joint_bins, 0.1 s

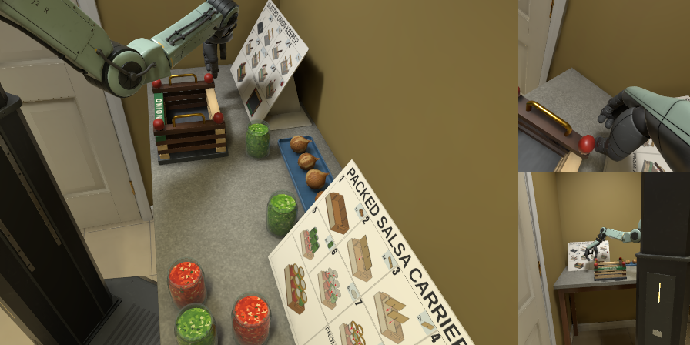R joints -78 28 72 28 -75 -49, 108 644 138, -1 0 -100, -59 81 1, 28, tips 18 36 147, 31 83 150, 8 83 150, -14 49 79. Torso joints 828. Base. Camera 674 -304 711, -28 68 -68, 91 40 2

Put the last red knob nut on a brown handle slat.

129 124 135 128 125 129 75 128 126 128 128 128 128 128 128 128 128 128 128 128 128 128 128
